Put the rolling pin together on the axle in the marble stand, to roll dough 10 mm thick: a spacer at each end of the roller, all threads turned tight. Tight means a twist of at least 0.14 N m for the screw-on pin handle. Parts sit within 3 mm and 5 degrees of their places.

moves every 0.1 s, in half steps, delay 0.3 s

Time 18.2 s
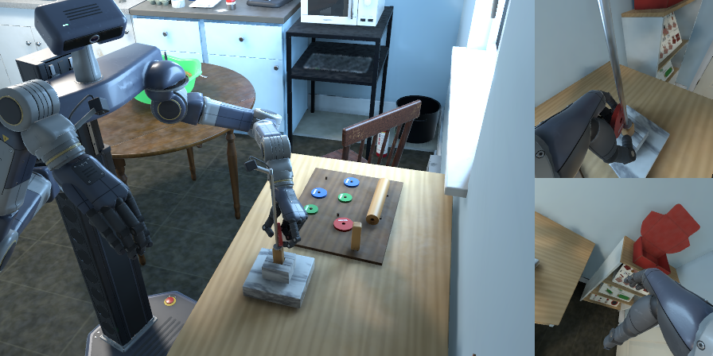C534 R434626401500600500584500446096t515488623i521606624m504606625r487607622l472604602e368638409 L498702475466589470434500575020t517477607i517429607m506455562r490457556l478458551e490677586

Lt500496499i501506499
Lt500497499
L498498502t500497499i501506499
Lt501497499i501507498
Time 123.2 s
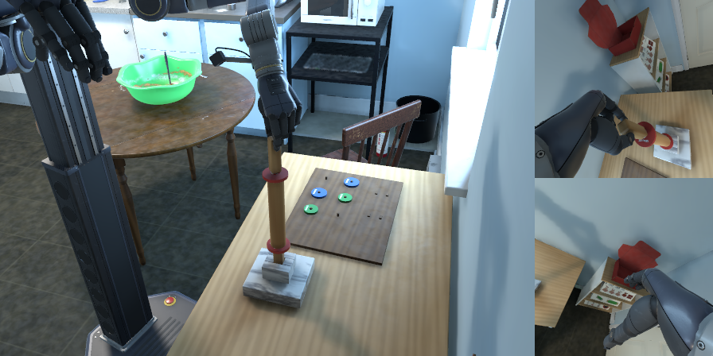C534 R434553401500600500584500446096t515488623i521606624m504606625r487607622l472604602e368565409 L499628474501600500482500598010t515472624i515438625m507456566r491460558l479460553e498573578

L498498502500590500500
L498500502500594498500m499499499r500498499l500499499e494512419
L496500504500594498500
L498500504500596498500e484480392
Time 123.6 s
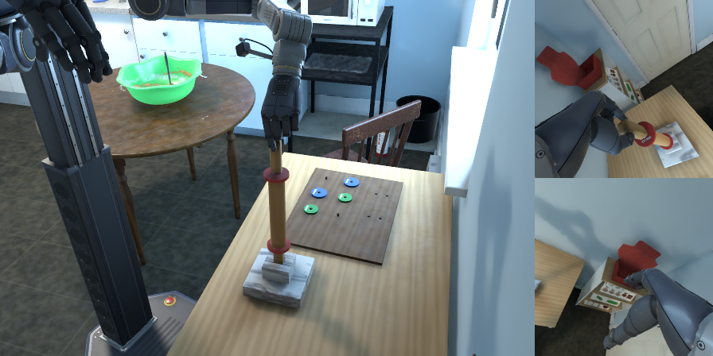C534 R434553401500600500584500446096t515488623i521606624m504606625r487607622l472604602e368565409 L499628474500600500541500591010t515472624i515438625m507456563r490459556l478459551e497582570

L498498502500584500500
L498498502500546500500
L498498504500514498500
hold
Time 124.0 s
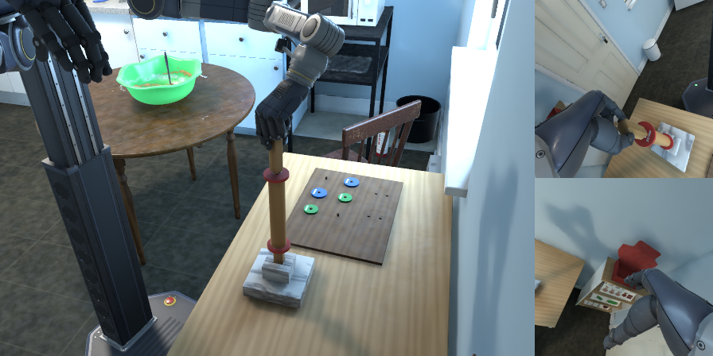C534 R434553401500600500584500446096t515488623i521606624m504606625r487607622l472604602e368565409 L499628474500600499591500542010t515472624i515438625m506455562r490457556l478458551e494580550

hold
L500498506500500500500
hold
Lt500490497i501510497
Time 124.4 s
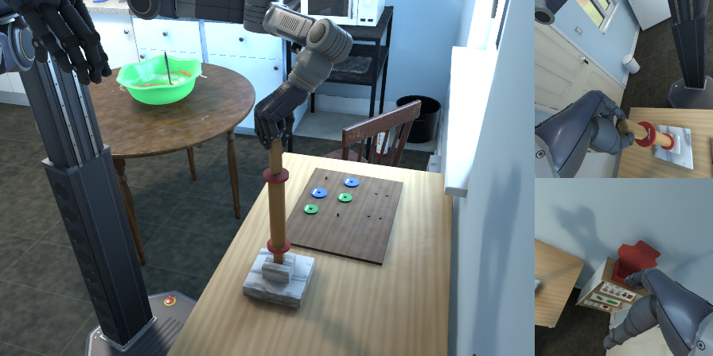C534 R434553401500600500584500446096t515488623i521606624m504606625r487607622l472604602e368565409 L499628473500600499595500530010t516472624i515438625m506455562r490457556l478458551e494579548

L500498502500496500500t500497499i500503499
L500498504500490500500t500501500i500499500e504494502
L500498506500484500500t500502500i500498500
L500498506500472498500t500503500i500497500
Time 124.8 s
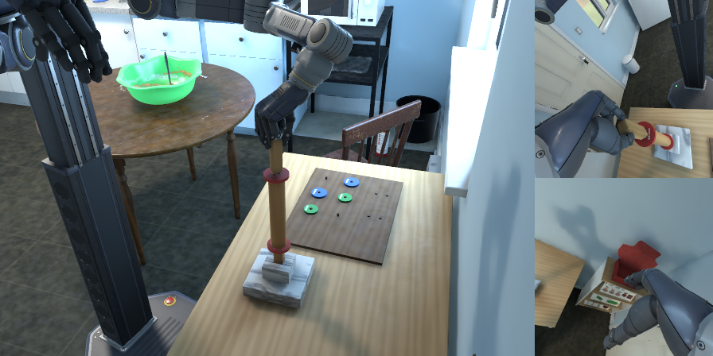C534 R434553401500600500584500446096t515488623i521606624m504606625r487607622l472604602e368565409 L499628473500600499595500531011t515472624i515438625m506455562r490457556l478458551e494580548

L500500504500442500500t500504500i500495500m500500501
L500500504498414500500t500507500i500491500m500500502r500501502l500501501e517510592
L498498506498402500500t500505500m500502507r500502506l501502505
L498498506498402500500i500495500m500501508r500502504l500502504e505486587
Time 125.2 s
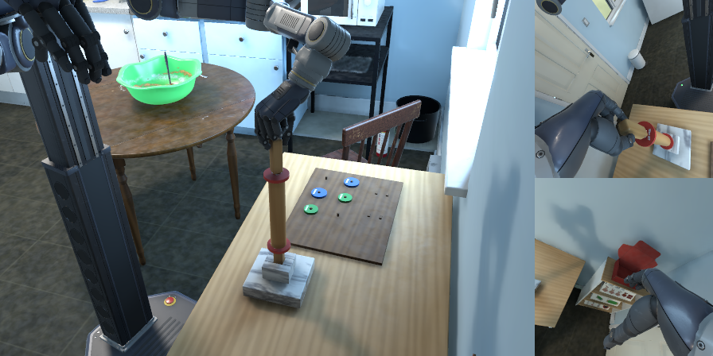C534 R434553401500600501584500446096t515488623i521606624m504606625r487607622l472604602e368565409 L499628473501600500588499548015t515475624i515435625m506455562r490457556l478458551e496580556

L498496502498408502500m500501508r500501507l501502506e503456560
L496498502498416502500m500500505r500501505
L496500502498424500500r500501505l501500504e498434522
L498498500498430500500m500500502r500500502l500500502
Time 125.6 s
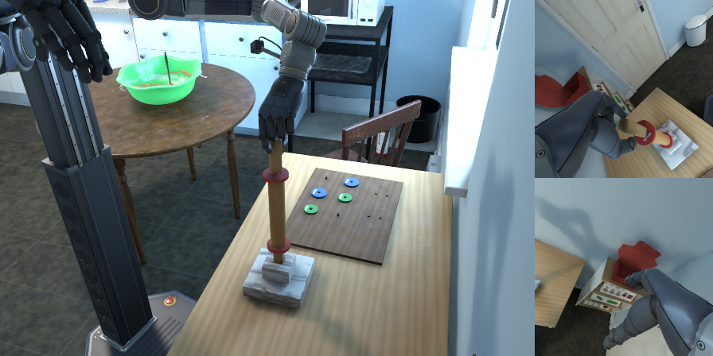C534 R434553402500600500584500446096t515488623i521606624m504606625r487607622l472604602e368565409 L499628474501600500535499594024t515480624i515426625m506456570r490459560l478460555e498575575

L498498502498434502500e491426481
L496500502500434502500
L498498502500432500500e489446459
L500498502498430500500
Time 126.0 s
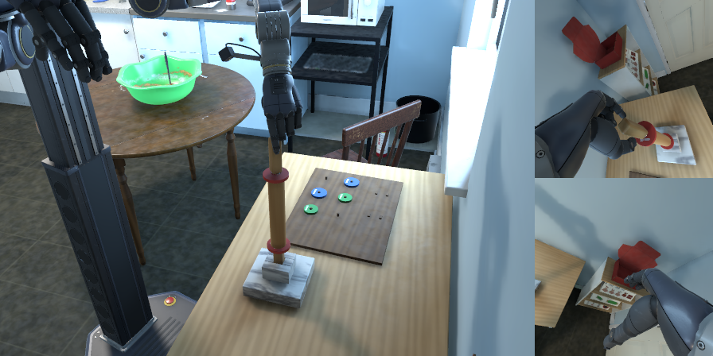C534 R434553401500600500584500445096t515488623i521606624m504606625r487607622l472604602e368565409 L499628474501600500473500596024t515481624i515426625m506457574r490460566l479461559e497560576

L498498502498422500500e491478439
L498500502500410502500
L500498502500402502500e485496411
L500500502500398500500
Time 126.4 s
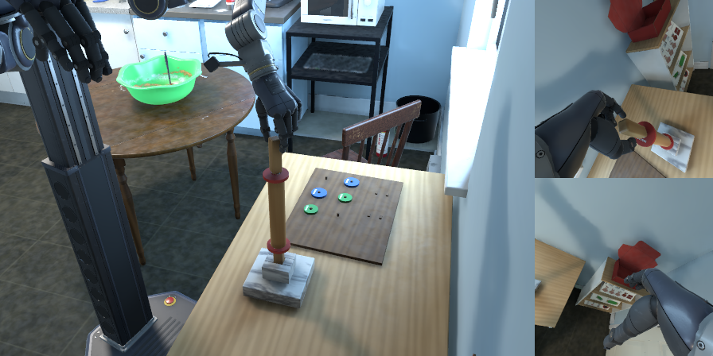C534 R434553401500600500584500446096t515488623i521606624m504606625r487607622l472604602e368565409 L499628474501600500434501575024t515481624i515426625m506457574r490460566l479461559e495551566

L498498502500398500500e476514402
L496500504500398502500
L496500506502426500500
L496502506502466500500
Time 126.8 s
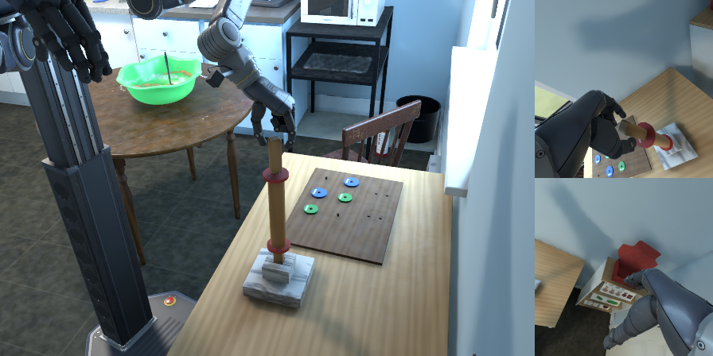C534 R434553401500600500584500446096t515488623i521606624m504606625r487607622l472604602e368565409 L499628473501600499401501511024t515481624i515426625m506457574r490460566l479461559e491552547

hold
hold
hold
hold
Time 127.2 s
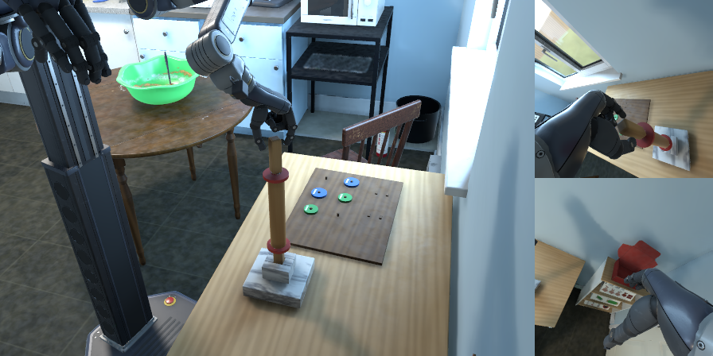C534 R433553401500600501584500446096t515488623i521606624m504606625r487607622l472604602e368565409 L499628473501600499405501468024t515481624i515426625m506457574r490460566l479461559e488555539

Lt500495500i500505500
hold
Li500505500
Lt500496500i500505500
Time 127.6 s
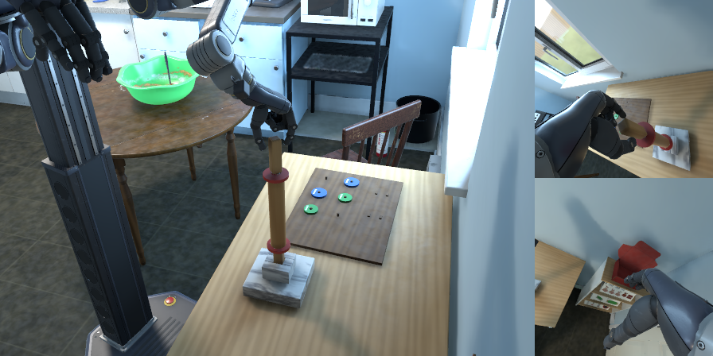C534 R434553401500600500584500446096t515488623i521606624m504606625r487607622l472604602e368565409 L499628474501600499405501468024t515481624i515426625m506457574r490460566l479461559e488555539

Li500505500
Lt500497500i500505500
Lt500496500i500505500
Lt500496500i500505500
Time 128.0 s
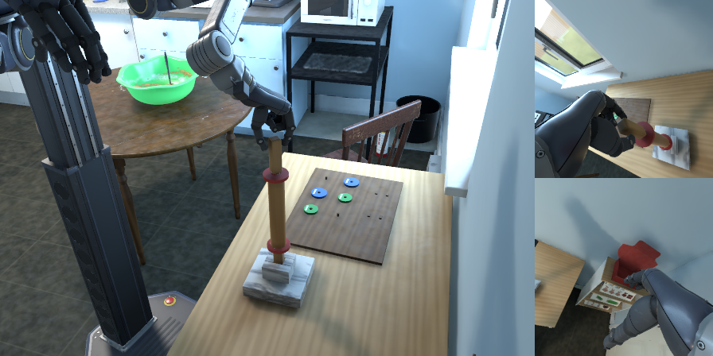C534 R434553401500600501584500446096t515488623i521606624m504606625r487607622l472604602e368565409 L499628474501600499405501468015t515475624i516432626m506457574r490460566l479461559e488555539

Lt500499500i499500500
Lt500496499i500506498m500500499
Lt501490497i502512496m500500497r500500497l501499498
Lt501486496i503515495
L500498504500504500500m500500497r500500497l501500497
L500498504500520500500m500500497r500500497l500500498e503490512
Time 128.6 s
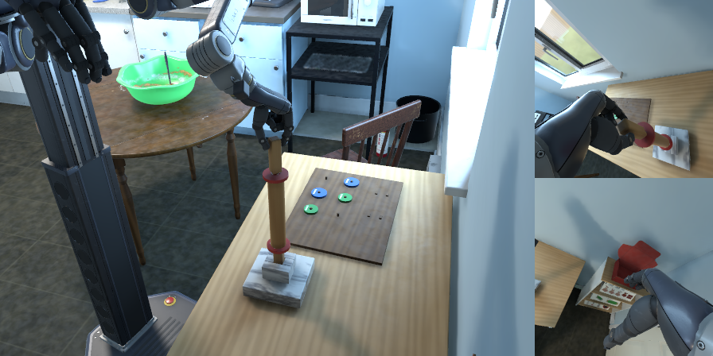C534 R434553401500600500584500446096t515488623i521606624m504606625r487607622l472604602e368565409 L499628474501600499405501468010t515472624i515437625m506457573r490460565l479461559e488555539

L500498504500540500500m500500497r500500497l500500498
L500498504500566500500m500500497r500500497l500500498e518482556
L500498504500588500500
R500498506 L500498506500598500500m500500497r500499497l500499498e523488590
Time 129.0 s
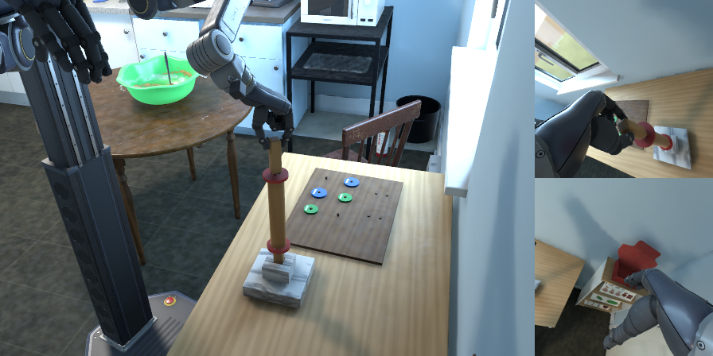C534 R434553401500600501584500446096t515488623i521606624m504606625r487607622l472604602e368565409 L499628474501600500401501483009t515471624i516437625m506456569r490460561l479460556e489554542

L498498506500598500500
L498498504500598500500m500500497r500499498l500499498e515506587
L498498502498596500500e508502575
L498498502498584502500m500499498r499499498l500499498
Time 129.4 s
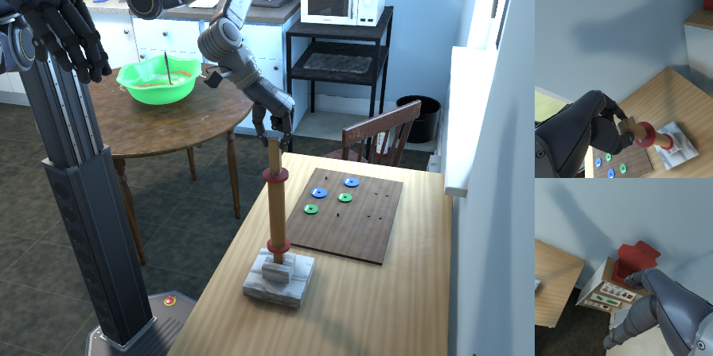C534 R434553401500600500584500446096t515488623i521606624m504606625r487607622l472604602e368565409 L499628474501600501414500550009t516471624i516437625m506456566r490459558l479460553e494551560

L500498502498570500500e507524543
L500498502498564500500
L500498502500566500500
L500498502500566500500e515602519
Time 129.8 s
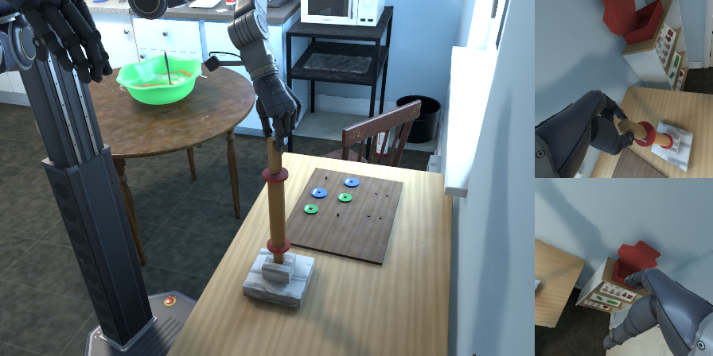C534 R434553401500600500584500446096t515488623i521606624m504606625r487607622l472604602e368565409 L499628474501600500461500592010t516471624i516437625m506456563r490458556l478458551e495553573

L500498502500568500500e510620499
L500498504500578500500e500620472
L498498504500590500500
L498500502500596500500
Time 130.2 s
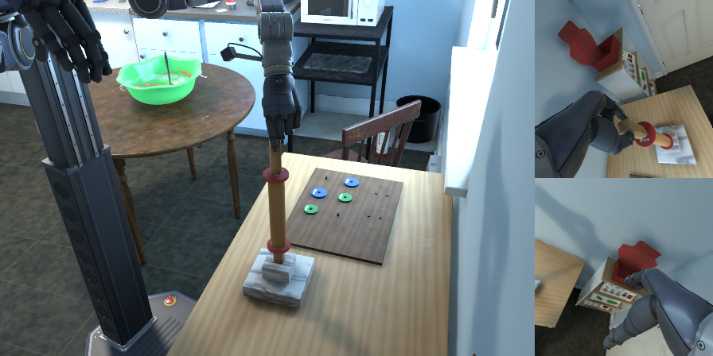C534 R434553401500600500584500446096t515488623i521606624m504606625r487607622l472604602e368565409 L499628474500600500509500600010t516471624i516437625m506455563r490458556l478458551e498572577

L496498502500600498500
L496498502500600498500e487484391
L498498502500596498500
L498498502500562498500e480476422
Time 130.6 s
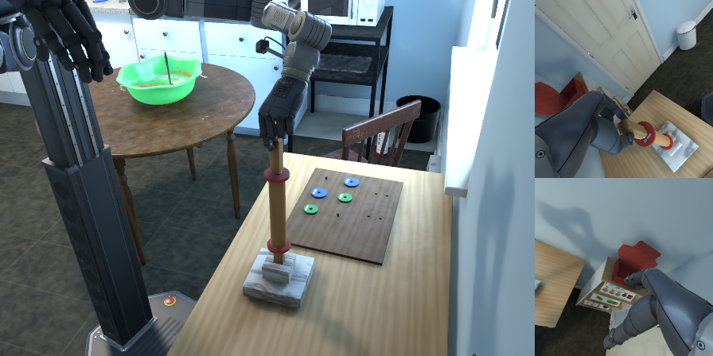C534 R434553401500600500584500446096t515488623i521606624m504606625r487607622l472604602e368565409 L499628474500600500571500570010t516471624i516437625m506455563r490458556l478458551e497584563

L498496504500524498500
hold
hold
hold
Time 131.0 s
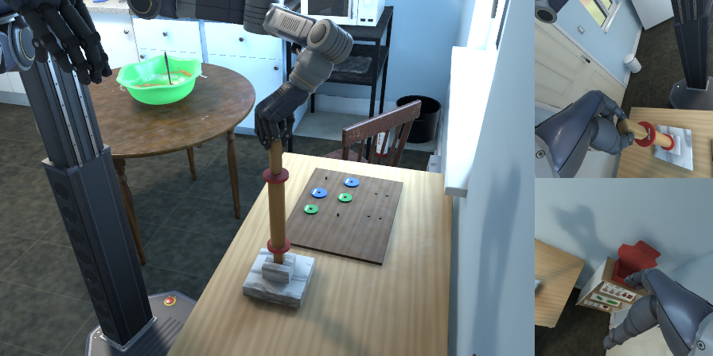C534 R434553401500600501584500446096t515488623i521606624m504606625r487607622l472604602e368565409 L499628473500600499595500530010t516471624i516437625m506455563r490458556l478458551e494580548

hold
hold
L500496502
L500496504
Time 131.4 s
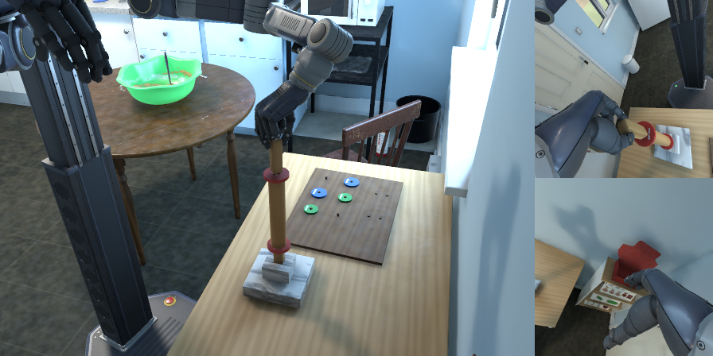C534 R434553401500600500584500446096t515488623i521606624m504606625r487607622l472604602e368565409 L499628474500600499595500530010t516471624i516437625m506455563r490458556l478458551e494580548

hold
hold
L498496506500496500500t501492498i501508498r500499500
L498496504500492500500t500499500i500501500r500500499
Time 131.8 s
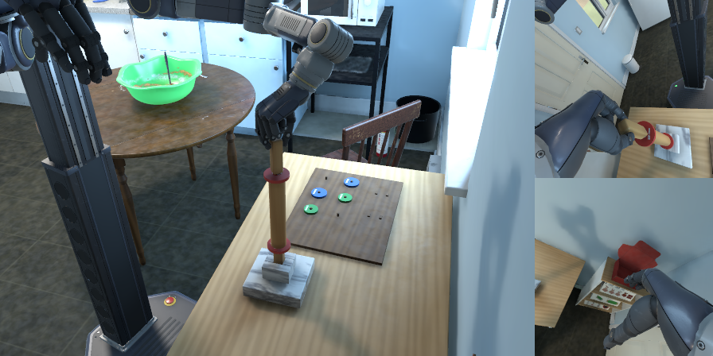C534 R434553401500600500584500446096t515488623i521606624m504606625r487607622l472604602e368565409 L499628474500600499595500530010t516471624i516437625m506455563r490458556l478458551e494580548

L498496504500484500500t500501500i500499500r500501500
L498496504500474500500t500503500i500498500r500501500
L500498504500446500500t500504500i500497500e513510559
L500500504500416500500t500507500i500492500m500501502r500500502l500501501
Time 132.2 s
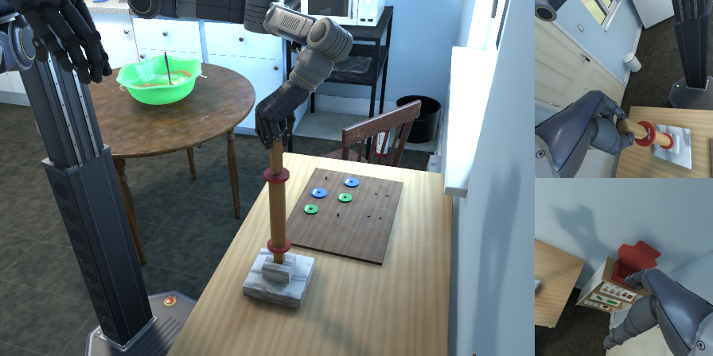C534 R434553401500600500584500446096t515488623i521606624m504606625r487607622l472604602e368565409 L499628474500600499593500537012t515473624i516436626m506455563r490458556l478458551e494580550

L500500506500400500500t500506500i500492500m500501506r500501504l500501504e512504599
L500498506498398500500i499494500r500501507l500501503
L498498504496408500500m500500506l501501505e502476570
L496498502498416500500i499499500m500500505r500501503l500500503
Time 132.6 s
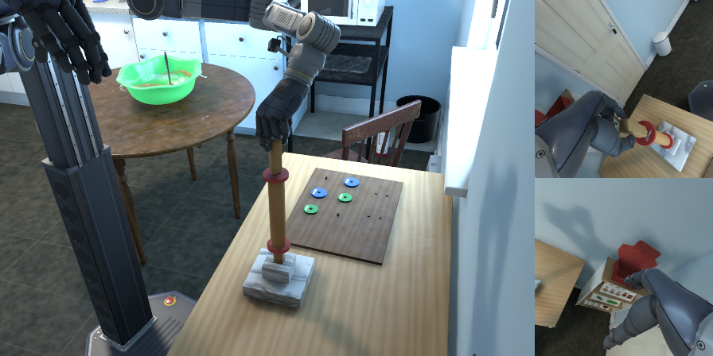C534 R434553401500600501584500446096t515488623i521606624m504606625r487607622l472604602e368565409 L499628474501600501559499580021t515479624i516429626m506456566r490459558l478459552e497582567

L498498502498420500500m500500504r500500502l500500503e502446524
L498500500498424500500r500500502l500500502
L498498502498426502500m500500501e501462492
L498498502500426502500m500500501r500500502
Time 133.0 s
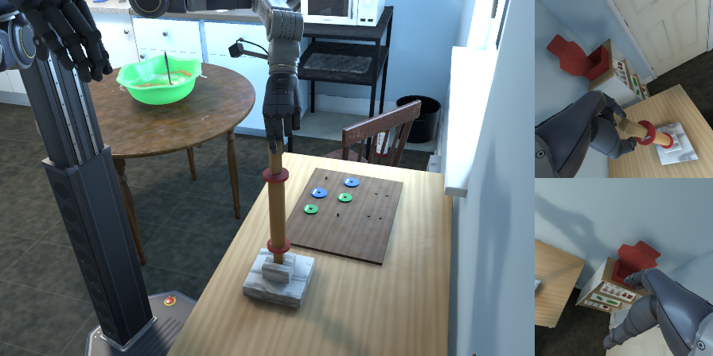C534 R434553401500600500584500446096t515488623i521606624m504606625r487607622l472604602e368565409 L499627474501600500498500600024t515480624i515426626m506457573r490460563l478460557e498573578

L498498504500424502500
L498498502500420500500l501501501
L498500502500410500500e496484425
L498500502500402500500
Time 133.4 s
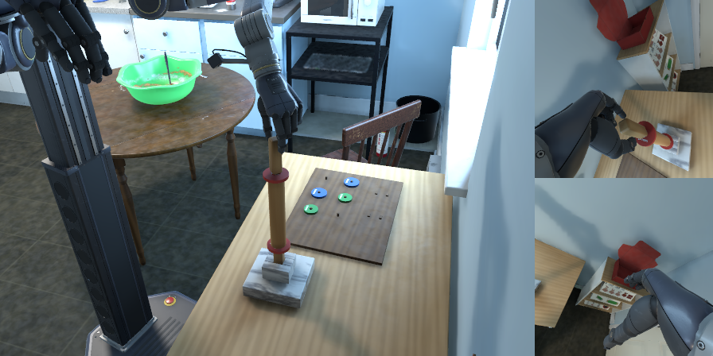C534 R434553401500600500584500446096t515488623i521606624m504606625r487607622l472604602e368565409 L499627474500600500445500583024t515480624i515426626m506457574r490460566l478460558e498566574

L500498500500398500500e484498398
L500498500500396500500
L498500504500396500500e472512401
L496502506502408500500
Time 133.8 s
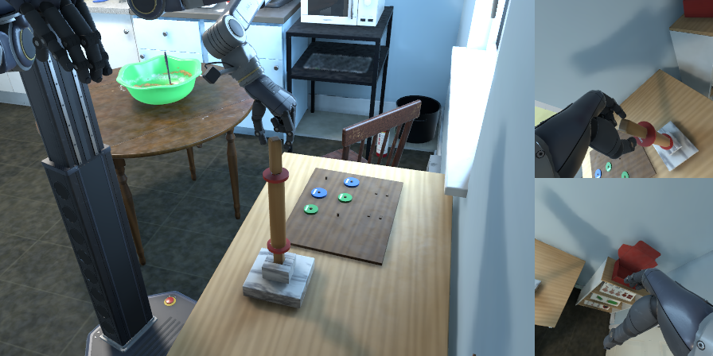C534 R434553401500600500584500446096t515488623i521606624m504606625r487607622l472604602e368565409 L499627474500600499404500527024t515480624i515426626m506457574r490460566l479461559e496564557

L496500506502446500500
L498500506502482502500
L500500506
L498500506500500500500
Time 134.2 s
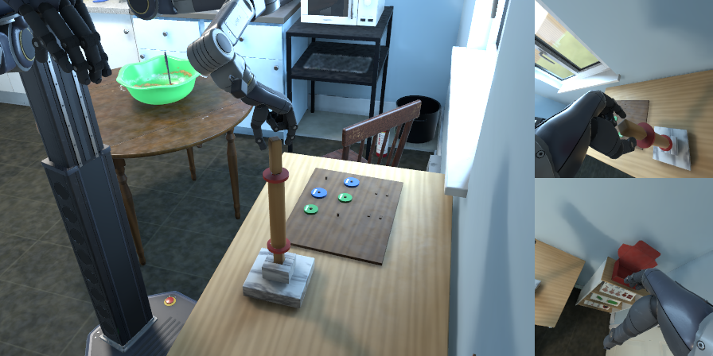C534 R433553401500600501584500446096t515488623i521606624m504606625r487607622l472604602e368565409 L499627473501600499406501466024t515480624i515426626m506457574r490460566l479461559e491567541

hold
hold
hold
L500498502
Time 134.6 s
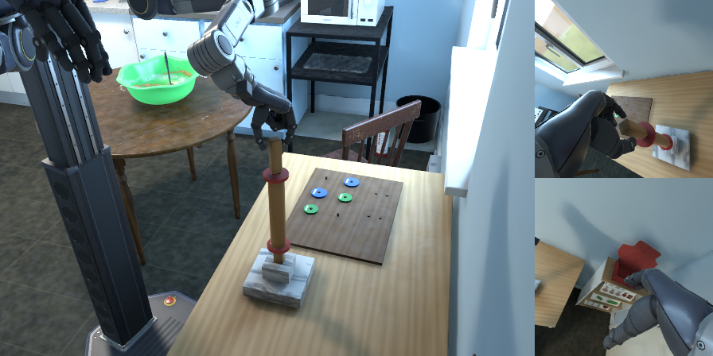C534 R434553401500600500584500446096t515488623i521606624m504606625r487607622l472604602e368565409 L499627474501600499406501465024t515480624i515426626m506457574r490460566l479461559e491567540

L500500504
L500500504
hold
hold
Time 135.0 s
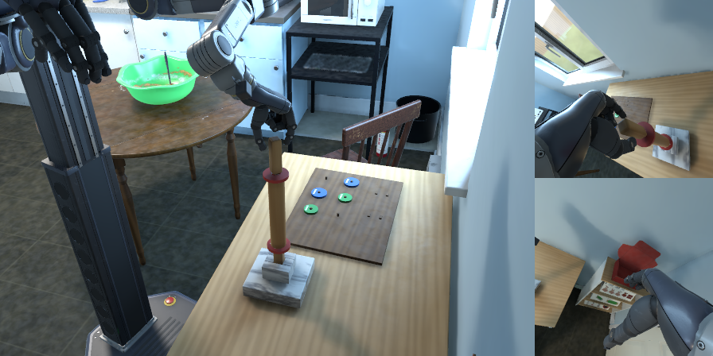C534 R433553401500600501584500446096t515488623i521606624m504606625r487607622l472604602e368565409 L499628474501600500406501465024t515480624i515426626m506457574r490460566l479461559e491567540

hold
Lt500499500i500502500
Lt500495500i500506500
hold
Lt500496500i500506500
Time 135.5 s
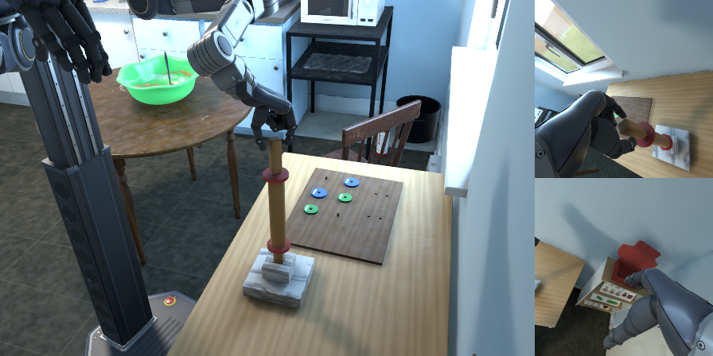C534 R434553401500600500584500446096t515488623i521606624m504606625r487607622l472604602e368565409 L499628474501600500406501465024t515480624i515426626m506457574r490460566l479461559e491567540

Lt500496500i500506500
Li500506500
Lt499496500i500506500
Lt500496500i501507500
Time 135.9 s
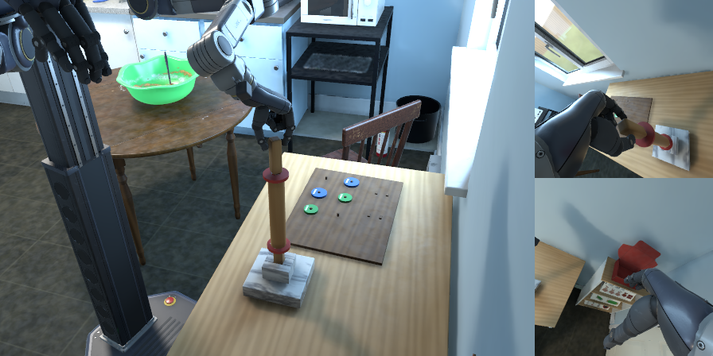C534 R434553401500600500584500446096t515488623i521606624m504606625r487607622l472604602e368565409 L499628474501600500406501465015t516475624i515433626m506457574r490460566l479461559e491567540

Lt500499500i501504499
Lt500493498i501508497m500500499r500499499l500500499
Lt501487496i502512495m500500497r500500497l500500497
Lt501484495i502514495l501500497
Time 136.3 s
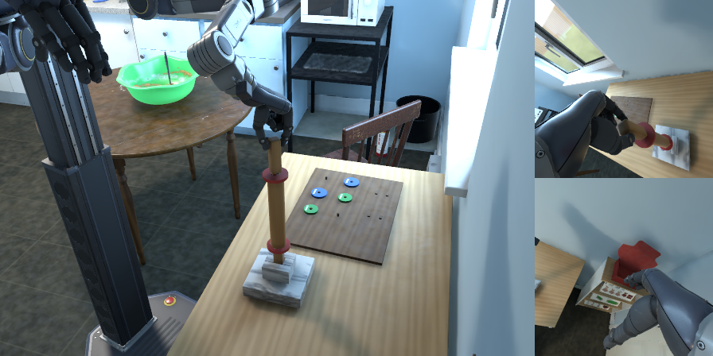C534 R434553401500600500584500446096t515488623i521606624m504606625r487607622l472604602e368565409 L499628474501600500406501465012t515474625i516438626m506457574r490460566l479461559e491567540

Lt501485496i502514495m500500497r500500497
L500498504500510500500m500500497r500500497l501499498
L498498504500528500500m500500497r500500497l500500498
L498498504500554500500m500500497r500500497l500500498e517486543
L500498504500580500500m500500497r500500497l500500498
L500498506500596500500e525488588
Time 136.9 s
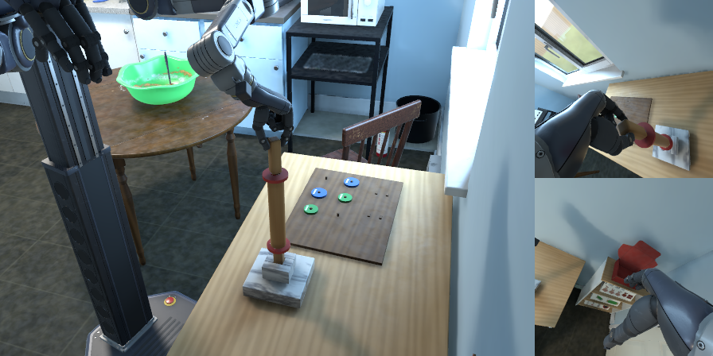C534 R434553401500600501584500446096t515488623i521606624m504606625r487607622l472604602e368565409 L499628474501600500404501471010t516472624i515439625m507456570r490460562l479460555e492567542

L500498506498600500500m500500497r500499498l500499498e521492596
L500498504498600500500
L500498504500598500500e509510589
L500498502500588500500m500499498r499499499l500499499
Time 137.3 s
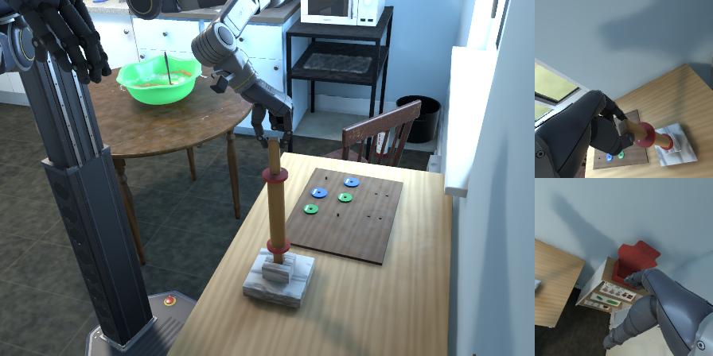C534 R434553401500600500584500446096t515488623i521606624m504606625r487607622l472604602e368565409 L499628474501600500405500531010t516472624i515439625m507456566r490460559l479460553e497564560

L498498500498572500500e500514546
L498498502498562502500
L500498502498560502500r500499499
L500498502498560500500
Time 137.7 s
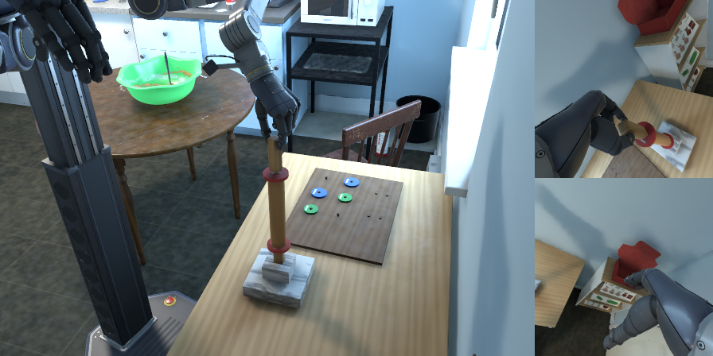C534 R434553401500600500584500446096t515488623i521606624m504606625r487607622l472604602e368565409 L499628474501600501447500585010t516472624i515439625m507456564r490459557l478459552e498566575

L500498504500560500500
L500498504500548500500e500530494
hold
hold
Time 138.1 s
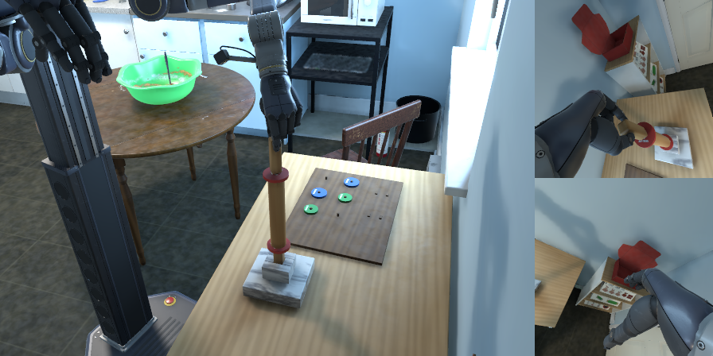C534 R434553401500600500584500446096t515488623i521606624m504606625r487607622l472604602e368565409 L499628474500600500489500599010t516472624i515439625m507455563r490458556l478459551e498574578

hold
hold
hold
hold
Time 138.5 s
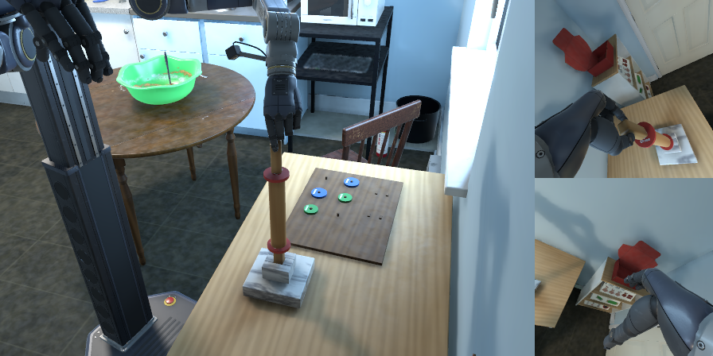C534 R434553401500600500584500446096t515488623i521606624m504606625r487607622l472604602e368565409 L499628474500600500505500600010t516472624i515439625m507455563r490458556l478459551e498575578

hold
L500496504
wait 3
L498498502500518500500
L498498502500540500500
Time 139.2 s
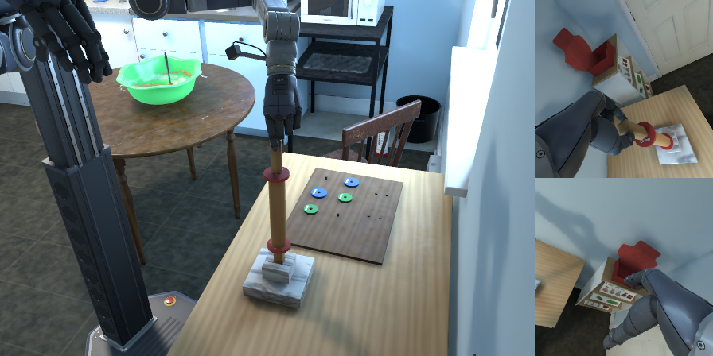C534 R434553401500600500584500446096t515488623i521606624m504606625r487607622l472604602e368565409 L499628474500600500504500600010t516472624i515439625m507455563r490458556l478459551e498575578

L498498504500562498500
L498498504500580498500e498526444
L498498502500592500500
L498498502500594500500
